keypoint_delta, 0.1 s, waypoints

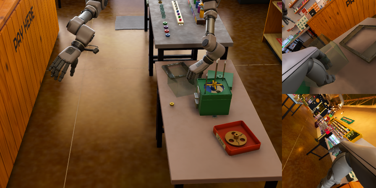R -360 895 1399, -36 90 -24, -35 -37 -86, 96, tips 15 -12 123, 26 105 124, 5 106 125, -16 106 122, -40 102 103. L 302 1137 1726, 0 100 0, 98 0 18, 25, tips 15 -27 125, 22 -66 125, 5 -67 126, -13 -67 122, -32 -68 110. Base. Camera 1179, 0 58 81, 100 1 0

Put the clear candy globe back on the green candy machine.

R500500500499500500499500500t500500500 L501514500495500501504500502t500499500i500500500m500500500r500500500l500500500 B500500500
